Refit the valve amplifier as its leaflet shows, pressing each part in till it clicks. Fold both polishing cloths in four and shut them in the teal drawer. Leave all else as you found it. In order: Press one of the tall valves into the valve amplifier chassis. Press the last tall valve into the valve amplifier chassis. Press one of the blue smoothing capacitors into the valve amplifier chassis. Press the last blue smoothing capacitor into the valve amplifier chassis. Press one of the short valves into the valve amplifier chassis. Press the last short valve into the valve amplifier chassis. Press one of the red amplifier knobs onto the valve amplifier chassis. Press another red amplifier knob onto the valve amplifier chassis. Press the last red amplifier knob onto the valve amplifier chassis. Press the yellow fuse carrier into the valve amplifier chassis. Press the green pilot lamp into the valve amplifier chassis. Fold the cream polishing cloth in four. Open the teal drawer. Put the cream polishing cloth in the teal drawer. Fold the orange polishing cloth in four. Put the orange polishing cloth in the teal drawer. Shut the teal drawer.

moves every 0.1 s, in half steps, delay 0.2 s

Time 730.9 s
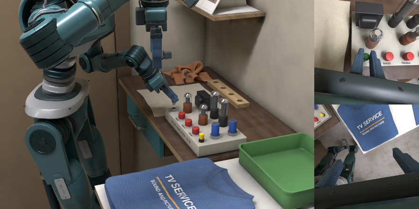C524 R498593521500600500506500400110e445570477 L515671638564577509515500401014e435651689

hold
hold
hold
L501502498
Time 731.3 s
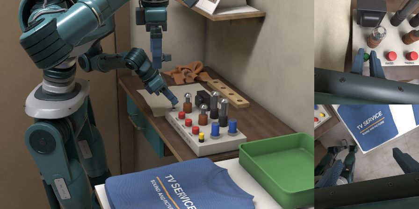C524 R498593521500600500506500400110e445570477 L515673639564577510515500401014e434651690

L501506498
L501508498
L498510499
L498510499
L500508500
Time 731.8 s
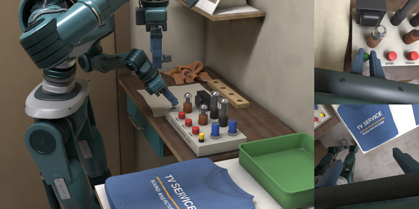C524 R498593521500600500506500400110e445570477 L515674638564577509515500401014e434651689

hold
hold
L500500500
hold
